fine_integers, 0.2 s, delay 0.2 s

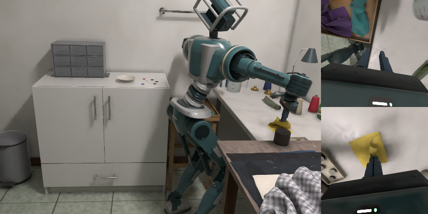R 342 -284 821, 5 17 -98, 33 93 17, 2. L 323 282 852, 0 -1 -100, 95 -30 1, 29. Base. Camera -842 -1400 1416, 36 87 -35, 93 -37 4
34165,-28414,82082,5295,30601,2693,177,32257,28208,85217,25299,18470,-18,2911,0,0,0

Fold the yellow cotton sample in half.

33488,-30457,80395,5266,30442,3452,0,32269,28211,85205,25300,18470,-21,2911,-11,-2,0
